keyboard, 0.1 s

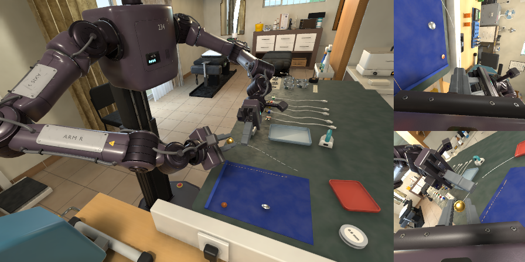R 73 337 472, 75 24 61, 37 61 -70, 22. L 121 339 468, -38 51 -78, -31 -86 -41, 0. Base. Camera 500, -4 53 85, 100 8 0

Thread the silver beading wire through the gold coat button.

R> x4
